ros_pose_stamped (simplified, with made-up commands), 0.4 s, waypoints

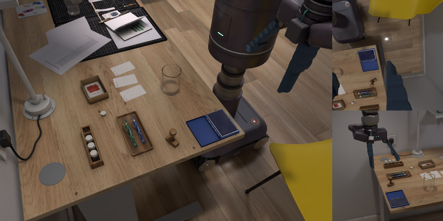R 318 521 297, 0 0 -100, 0 100 0, 116. Camera 755 815 724, -28 -59 -76, -91 41 1
pose: {position: {x: 0.3177, y: 0.5210, z: 0.2970}, orientation: {x: 0.000, y: -1.000, z: 0.001, w: 0.001}}
gripper: {position: 0.1160}

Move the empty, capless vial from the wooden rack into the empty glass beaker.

pose: {position: {x: 0.3295, y: 0.5147, z: 0.2924}, orientation: {x: -0.022, y: -1.000, z: -0.001, w: -0.002}}
gripper: {position: 0.0760}
